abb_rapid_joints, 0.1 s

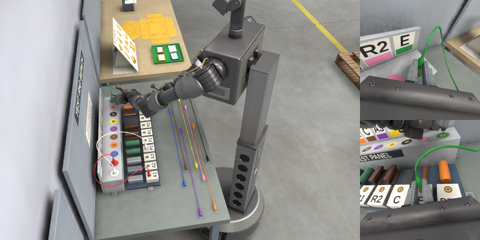R joints 42 11 -91 63 9 -8 -125, 596 66 74, 59 69 -43, 76 -65 0, 12. L joints 52 13 -89 52 14 -30 -103, 772 128 134, 89 -12 -43, -13 -99 0, 12. Torso joints 912. Base. Camera -423 1396 1494, 36 -64 -68, -88 -48 -2
T_ROB_R: MoveAbsJ [42.4,10.9,-91.4,62.7,9.5,-7.9,-125.3], vmax, fine, tool0;
T_ROB_R: g_MoveTo 12.2;
T_ROB_L: MoveAbsJ [52.2,13.4,-89.4,51.6,13.6,-30.4,-102.6], vmax, fine, tool0;
T_ROB_L: g_MoveTo 12.2;
Set_torso [912.0];
Set_base [0.0,0.0,0.0];

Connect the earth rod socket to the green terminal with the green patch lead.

T_ROB_R: MoveAbsJ [41.9,9.8,-91.6,59.9,9.9,-6.1,-125.3], vmax, fine, tool0;
T_ROB_R: g_MoveTo 0.2;
T_ROB_L: MoveAbsJ [51.6,12.0,-89.7,48.1,14.1,-28.4,-102.2], vmax, fine, tool0;
T_ROB_L: g_MoveTo 0.0;
Set_base [0.4,0.0,0.0];
